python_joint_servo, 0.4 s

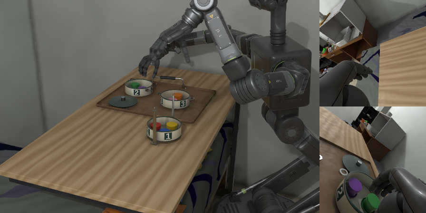R joints 88 77 -92 70 148 -46 -74, 551 -480 90, 28 22 -93, 73 58 36, 55, tips 15 6 125, 21 76 125, 4 77 125, -12 78 122, -28 77 110. L joints 108 43 -42 83 66 -115 26, 523 316 425, 0 0 -100, -100 0 0, 96, tips 15 12 123, 21 -106 124, 4 -106 125, -13 -107 122, -28 -104 102. Torso joints 214. Base. Camera 672 1602 832, -8 -91 -41, -100 9 1
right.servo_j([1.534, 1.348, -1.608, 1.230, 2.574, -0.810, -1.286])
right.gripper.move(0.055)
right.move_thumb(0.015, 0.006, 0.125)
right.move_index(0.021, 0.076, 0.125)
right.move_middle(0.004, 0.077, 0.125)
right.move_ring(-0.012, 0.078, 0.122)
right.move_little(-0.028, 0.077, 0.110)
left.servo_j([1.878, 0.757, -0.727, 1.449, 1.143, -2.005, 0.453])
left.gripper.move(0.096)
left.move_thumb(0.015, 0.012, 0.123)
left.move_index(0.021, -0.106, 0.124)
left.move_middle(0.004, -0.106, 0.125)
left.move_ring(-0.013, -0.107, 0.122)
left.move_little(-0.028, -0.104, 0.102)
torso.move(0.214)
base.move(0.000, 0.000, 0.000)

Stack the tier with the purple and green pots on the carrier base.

right.servo_j([1.468, 1.384, -1.577, 1.250, 2.683, -0.811, -1.397])
right.gripper.move(0.027)
right.move_thumb(0.015, 0.025, 0.125)
right.move_index(0.021, 0.065, 0.125)
right.move_middle(0.004, 0.066, 0.125)
right.move_ring(-0.012, 0.067, 0.122)
right.move_little(-0.027, 0.067, 0.109)
left.servo_j([1.877, 0.756, -0.728, 1.448, 1.142, -2.004, 0.452])
